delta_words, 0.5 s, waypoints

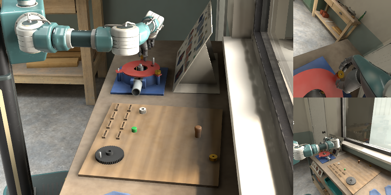R -36 833 1935, -2 100 1, -26 -2 97, 34, tips 15 22 124, 24 71 126, 6 71 125, -10 41 66, -21 39 60. Base. Camera 906, -1 47 88, 100 3 0

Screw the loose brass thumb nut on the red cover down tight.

R away 1 tipaway 1 ccw 62 tipright 1 close 1t500500500i500499500m500499500r500500500l500500500 B500500500
